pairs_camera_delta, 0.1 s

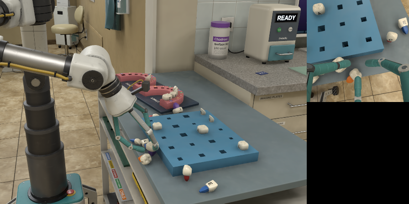R -11 124 925, 46 75 47, -32 63 -71, 35, tips 0 -24 199, 21 12 200, -21 12 200. Base. Camera 527, 2 -93 -37

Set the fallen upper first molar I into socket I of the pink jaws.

position x=+1 y=+5 z=+0 rotation rx=-7.7 ry=-12.5 rz=-12.0 grip=-1 thumb thumb_x=+0 thumb_y=+0 thumb_z=+0 index index_x=+0 index_y=+0 index_z=+0 middle middle_x=+1 middle_y=+0 middle_z=+0 | base forward=+0 left=+0 turn_left=+0.0
